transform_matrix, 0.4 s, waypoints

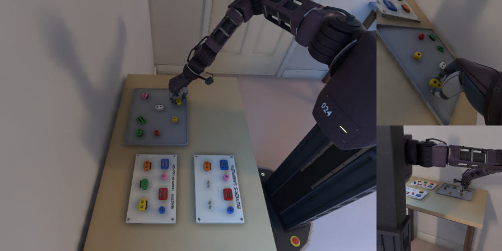R 428 -346 28, 0 1 -100, 100 10 0, 10, tips 13 23 104, 13 55 105, 5 37 61, -8 34 54, -18 33 49. Base. Camera 555 218 622, -18 -58 -79, -97 23 5
matrix: -0.099 0.995 -0.001 0.428 0.995 0.099 0.006 -0.346 0.006 -0.001 -1.000 0.028; gripper: 0.010; thumb: 0.013 0.023 0.104; index: 0.013 0.055 0.105; middle: 0.005 0.037 0.061; ring: -0.008 0.034 0.054; little: -0.018 0.033 0.049
base: 0.000 0.000 0.000

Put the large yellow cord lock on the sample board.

matrix: -0.325 0.946 -0.002 0.428 0.946 0.325 0.006 -0.312 0.007 0.000 -1.000 0.049; gripper: 0.000; thumb: 0.014 0.038 0.100; index: 0.015 0.042 0.101; middle: 0.006 0.037 0.057; ring: -0.008 0.034 0.051; little: -0.017 0.033 0.047
